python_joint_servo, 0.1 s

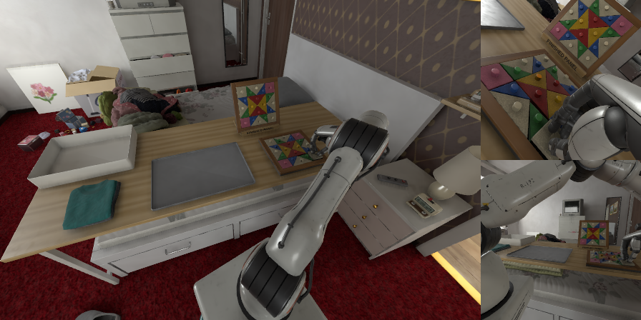R joints 72 49 67 24 77 -122, 419 -599 57, 7 4 -100, 99 14 8, 6, tips 21 52 176, 34 78 178, 9 80 178, -14 59 86, -31 57 78. Torso joints 460. Base. Camera 10 113 728, 60 -35 -72, -50 -86 0
arm.servo_j([1.254, 0.859, 1.164, 0.422, 1.349, -2.121])
arm.gripper.move(0.006)
arm.move_thumb(0.021, 0.052, 0.176)
arm.move_index(0.034, 0.078, 0.178)
arm.move_middle(0.009, 0.080, 0.178)
arm.move_ring(-0.014, 0.059, 0.086)
arm.move_little(-0.031, 0.057, 0.078)
torso.move(0.460)
base.move(0.000, 0.000, 0.000)

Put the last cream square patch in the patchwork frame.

arm.servo_j([1.254, 0.866, 1.170, 0.429, 1.337, -2.127])
arm.gripper.move(0.000)
arm.move_thumb(0.020, 0.055, 0.175)
arm.move_index(0.033, 0.076, 0.177)
arm.move_middle(0.009, 0.078, 0.177)
arm.move_ring(-0.014, 0.059, 0.085)
arm.move_little(-0.030, 0.057, 0.078)
